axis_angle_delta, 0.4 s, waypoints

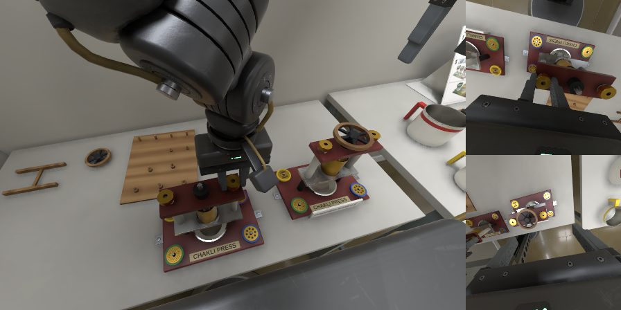R 358 -428 409, 0 0 -100, 0 -100 0, 110. L 307 -66 220, 0 0 -100, 3 100 0, 27. Base. Camera 124 -19 538, 61 -15 -78, -24 -97 0

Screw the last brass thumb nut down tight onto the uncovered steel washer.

right position: 0.0 0.1 0.0
left position: 0.0 0.1 0.1; rotation: 0.00 0.00 -1.00 15.8; gripper: 1.9
base: 0.0 0.0 0.0
